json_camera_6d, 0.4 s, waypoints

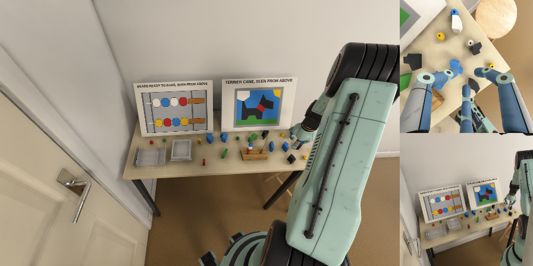R 483 45 842, 14 49 86, 40 76 -51, 35, tips 0 -26 146, 22 13 147, -22 13 147. Base. Camera 1519, 0 -66 -75
{"arm": {"position": [0.483, 0.045, 0.842], "rotation": [0.906, -0.415, 0.087, 0.399, 0.764, -0.507], "gripper": 0.035, "thumb": [0.000, -0.026, 0.146], "index": [0.022, 0.013, 0.147], "middle": [-0.022, 0.013, 0.147]}, "base": [0.000, 0.000, 0.000]}

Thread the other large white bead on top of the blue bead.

{"arm": {"position": [0.535, 0.034, 0.910], "rotation": [0.916, -0.399, 0.045, 0.364, 0.779, -0.510], "gripper": 0.036, "thumb": [0.000, -0.026, 0.146], "index": [0.022, 0.013, 0.147], "middle": [-0.022, 0.013, 0.146]}, "base": [0.000, 0.000, 0.000]}
